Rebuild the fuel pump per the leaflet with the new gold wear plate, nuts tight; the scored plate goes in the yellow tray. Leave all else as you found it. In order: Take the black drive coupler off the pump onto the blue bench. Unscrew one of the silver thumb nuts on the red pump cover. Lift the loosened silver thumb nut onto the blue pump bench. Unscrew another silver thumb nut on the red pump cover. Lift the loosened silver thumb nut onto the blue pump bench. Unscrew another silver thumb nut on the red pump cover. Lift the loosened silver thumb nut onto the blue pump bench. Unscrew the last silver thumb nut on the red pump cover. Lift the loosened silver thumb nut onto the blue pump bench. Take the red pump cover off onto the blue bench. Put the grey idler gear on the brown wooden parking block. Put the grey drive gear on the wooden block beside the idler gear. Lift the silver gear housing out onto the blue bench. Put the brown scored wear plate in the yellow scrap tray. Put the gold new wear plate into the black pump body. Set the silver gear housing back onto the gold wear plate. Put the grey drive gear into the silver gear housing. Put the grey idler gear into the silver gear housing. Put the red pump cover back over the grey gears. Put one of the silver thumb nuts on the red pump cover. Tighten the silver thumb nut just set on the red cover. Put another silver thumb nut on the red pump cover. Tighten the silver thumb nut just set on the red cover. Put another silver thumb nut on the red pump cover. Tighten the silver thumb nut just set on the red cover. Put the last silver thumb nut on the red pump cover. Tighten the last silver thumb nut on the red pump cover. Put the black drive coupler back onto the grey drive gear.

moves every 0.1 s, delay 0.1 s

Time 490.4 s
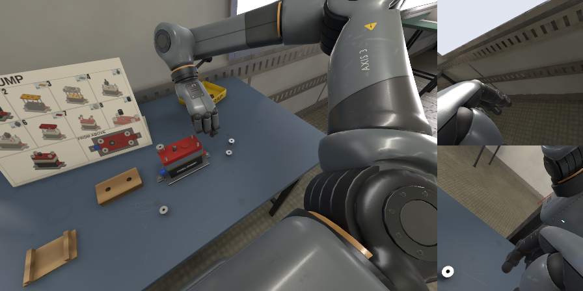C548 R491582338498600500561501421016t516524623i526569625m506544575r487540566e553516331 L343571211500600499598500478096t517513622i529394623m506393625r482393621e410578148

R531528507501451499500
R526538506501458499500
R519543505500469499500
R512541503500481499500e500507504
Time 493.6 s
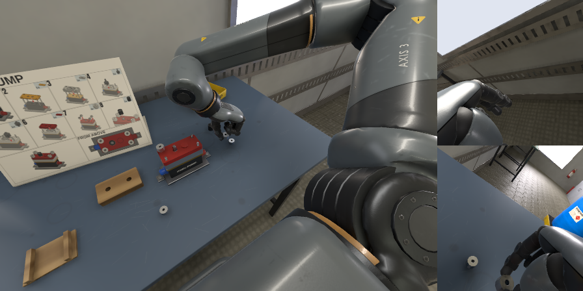C548 R503589340499600499588501548005t515532623i525562625m506544565r487541558e564513326 L343571211500600499598499478096t517513622i529394623m506393625r482393621e410578148

R481483494501445500500e528498484
R481485493500444500500e535506483
R481488494500444500500e539513481
R481490495500444501500
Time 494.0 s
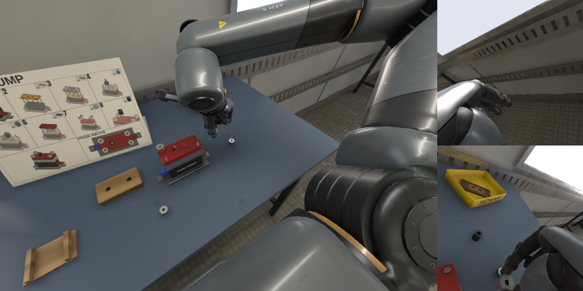C548 R495582338500600499525500597005t515532623i525562625m506545564r487542557e575512319 L343571211500600499598499478096t517513622i529394623m506393625r482393621e410578148

R482491495499446501500
R483492495499449501500
R484495496500455501500
R488504497500466501500
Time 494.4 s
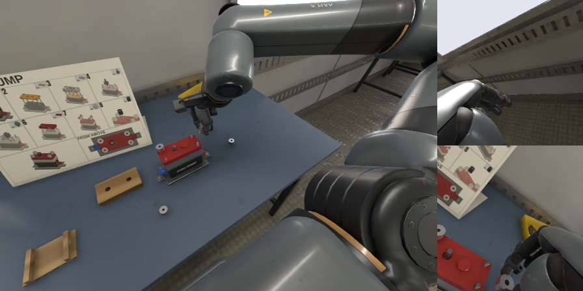C548 R487577335501600500447501585005t515532623i525562625m506545564r487542557e589520312 L343571211500600499598500478096t517513622i529394623m506393625r482393621e409578148

R492512499499476501500
R496516500498487501500
R498515500
R500510499t506518494r500501499
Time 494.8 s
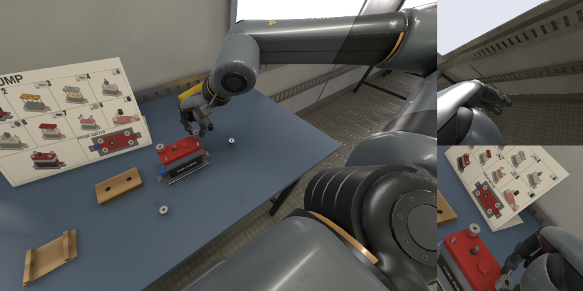C548 R483581334501600500419501559005t515532623i525562625m506545564r487542557e591523312 L343571211500600499598500478096t517513622i529394623m506393625r482393621e410578148

R500503499500500501500
hold
hold
R501502500
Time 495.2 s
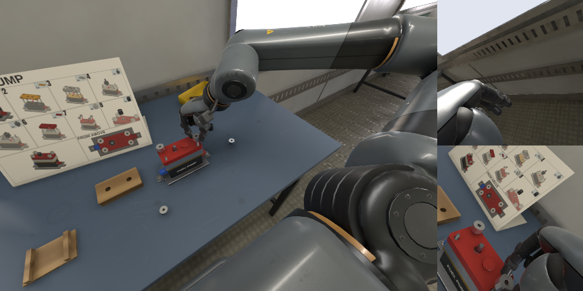C548 R483584334500600500419500558005t516531623i525562625m506545564r486543556e591523312 L343571211500600499598500478096t517513622i529394623m506393625r482393621e409578148

R501503499500500499500
R501503499
R500503499
R500503500
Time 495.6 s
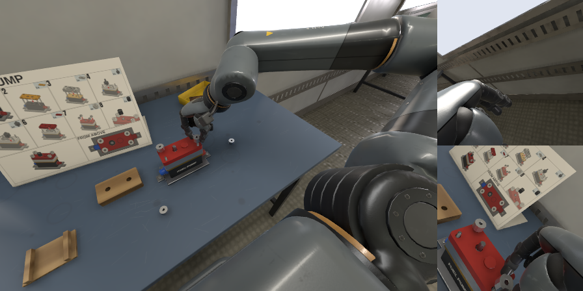C548 R483585334501600500419501558005t516531623i525562625m506545564r486543556e591523312 L343571211500600499598500478096t517513622i529394623m506393625r482393621e409578148

R500504500
R500504500
R500504500
R500503500
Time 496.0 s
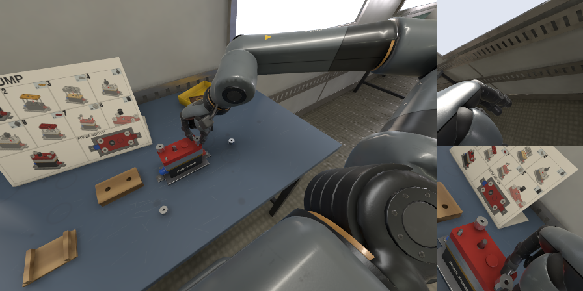C548 R483586334501600500419501558005t516531623i525562625m506545564r486543556e590523312 L343571211500600499598500478096t517513622i529394623m506393625r482393621e409578148

R500503500
R500503500
R500503500
hold
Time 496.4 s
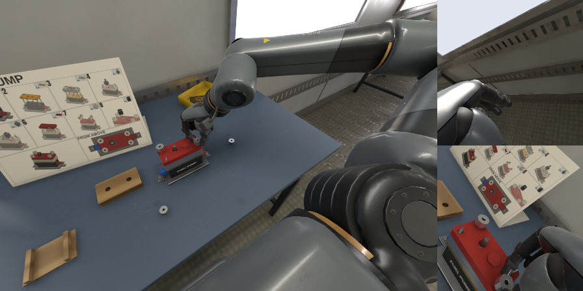C548 R483588334501600500419501558006t516531623i525562625m506545564r486543556e590523313 L343571211500600499598500478096t517513622i529394623m506393625r482393621e409578148

R500501500
hold
hold
R501501499499518500500t505524491i498478490e491491504
R501501499499537500500t505525491i498476490
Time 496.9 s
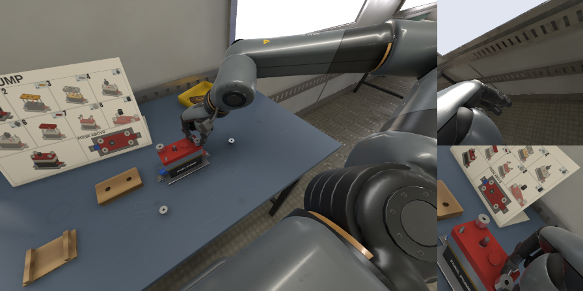C548 R483588334501600499421501561005t516531623i525562625m506545564r486543556e590523313 L343571211500600499598500478096t517513622i529394623m506393625r482393621e409578148

R501501499500546500500t506524491
R501501499501551499500i498476489
R500501500501555499500e440472524
R500501500501557499500
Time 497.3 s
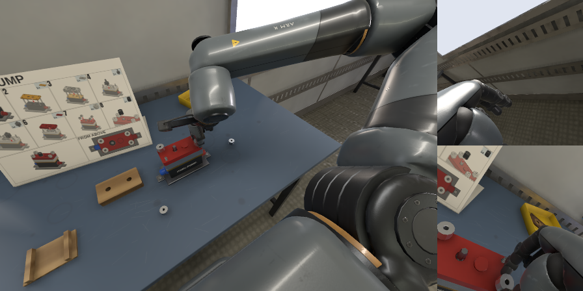C548 R483588333500600498478502598005t515532623i525562625m506545564r486543556e578515320 L343571211500600499598500478096t517513622i529394623m506393625r482393621e410578148

R500500499501558499500
R499500499501557499500e442491512
R499500500500557499500
R499500500500557499500
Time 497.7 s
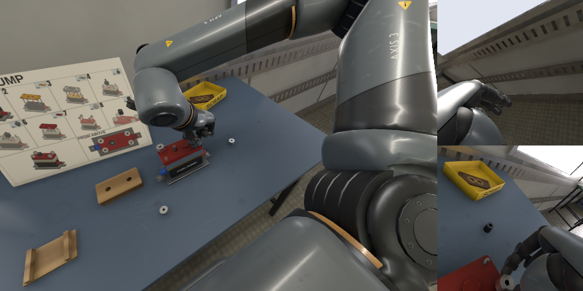C548 R483588333499600499559501581005t515532623i525561624m506545564r486543556e552508327 L343571211500600499598500478096t517513622i529394623m506393625r482393621e410578148

R499500500500558499500e469505505
R499500500500558499500e476499500
R499500501500558500500
R499500501500558500500t508525490e496510506
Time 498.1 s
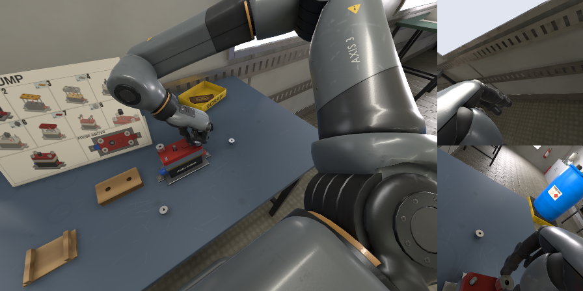C548 R483588332500600500600500509005t515532623i525561624m506545564r486543556e539509329 L343571211500600499598500478096t517513622i529394623m506393625r482393621e410578148

R499500502500558500500
R499500502500557500500
R499500502500558500500
R500500502500558500500
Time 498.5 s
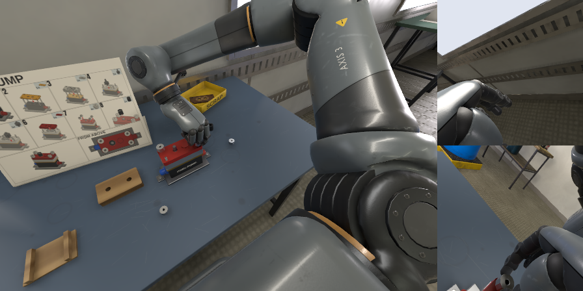C548 R482588333500600501572500430005t515532623i525562624m506545564r486543556e540514331 L343571211500600499598500478096t517513622i529394623m506393625r482393621e410578148

R500500502500558501500
R500500502500559501500
R501500502499558501500e545502489
R501500502499558501500
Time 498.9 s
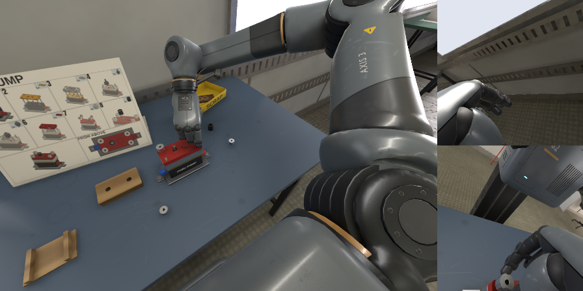C548 R482588333501600501494501400005t516532623i525562625m506545564r486543556e555517331 L343571211500600499598499478096t517513622i529394623m506393625r482393621e410578148

R501500502500558500500
R501500501500558500500e551512478
R501499501500553501500
R501499501500546501500t506521493i498479492
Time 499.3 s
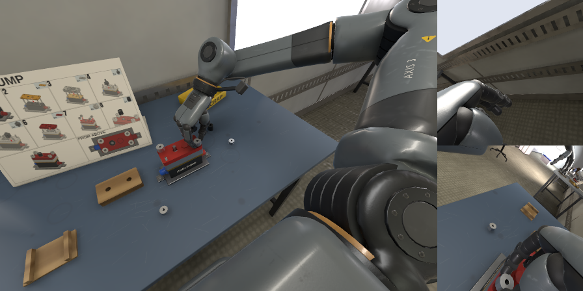C548 R482588334502600500421501439005t516532623i525562624m506545564r486543556e575519323 L343571211500600499598499478096t517513622i529394623m506393625r482393621e410578148

R501500500500530501500t503509498i499491497
R500500500500513501500t500499500i500501500
Rt500499500
Rt500499500i500502500
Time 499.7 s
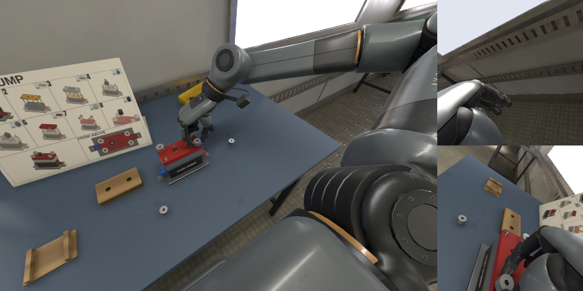C548 R482588334501600500404501471007t515530623i525563625m506545564r486543556e585522317 L343571211500600499598500478096t517513622i529394623m506393625r482393621e410578148

Rt500498500i500502500
Rt500495500i500504500m500500501r500500501
Rt501494500i500505500m500499505r500499505
Ri500503500m500500506
R500499500500498500500t501498500m500500506r500499505
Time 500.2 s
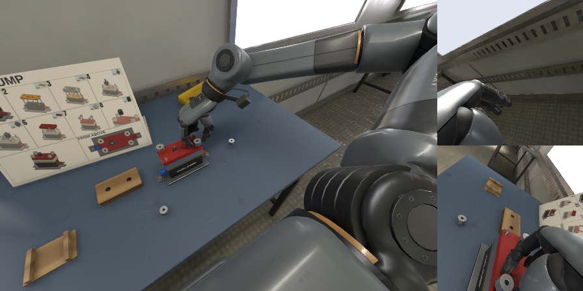C548 R482588334501600500404500471015t516525623i525568625m506544566r487542559e585522317 L343571211500600499598500478096t517513622i529394623m506393625r482393621e410578148

R499494500500484500500m500500506r500499505
R498490500500467500500m500500505r500499505
R497491500500454500500r500499504
R498495500500447500500m500500502
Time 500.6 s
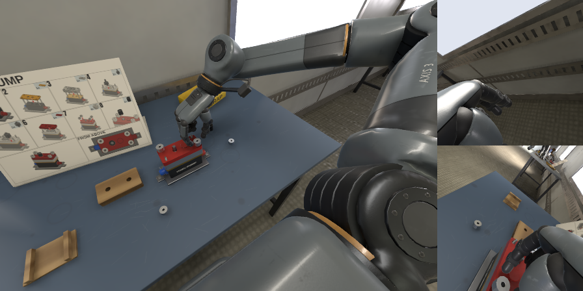C548 R482586334501600500420501441016t516524623i525569625m506544573r487541565e580521320 L343571211500600499598500478096t517513622i529394623m506393625r482393621e409578148

R499497499500444500500
R500499498500443500500r500500501
R500500497500443499500e452497516
R500500498500442499500
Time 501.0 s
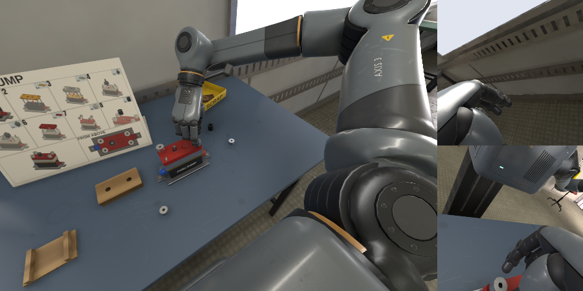C548 R482585333499600500490500400016t516524623i525569625m506544575r487541566e563520330 L343571211500600499598500478096t517513622i529394623m506393625r482393621e410578148

R501500498500442499500
R502500499501443499500e465494502
R502500499501443500500
R502500499501443500500e478488496
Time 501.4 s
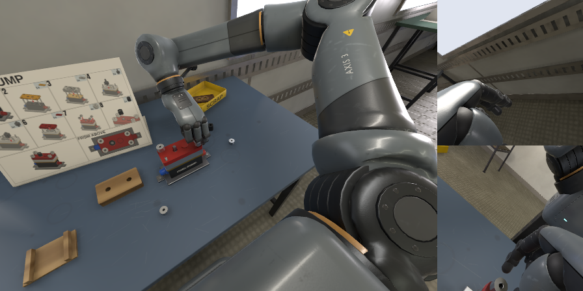C548 R482585332499600500569500427016t516524623i525569625m506544575r487541567e546519333 L343571211500600499598500478096t517513622i529394623m506393625r482393621e410578148

R502500500501442499500e481473487
R502499501502442499500e489469483
R503499500501443500500
R503500501501443500500e513486491
